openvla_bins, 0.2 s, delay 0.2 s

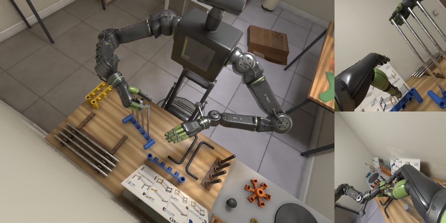R -78 -36 712, 88 27 39, -7 88 -47, 5, tips 15 31 125, 16 60 125, 6 44 74, -10 40 66, -22 39 59. L 29 119 850, -75 56 35, 49 12 87, 96, tips 15 12 123, 21 -106 124, 4 -106 125, -13 -107 122, -28 -104 102. Base. Camera 1037, 11 -45 -89

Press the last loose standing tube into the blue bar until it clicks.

128 128 129 128 128 128 21 128 128 128 128 130 128 128 128 128 128 128 128 128 128 128 128 128 128 128 128 128 255 128 128 128 128 128 128 128 128 128 128 128 128 128 128 128 128 128 128
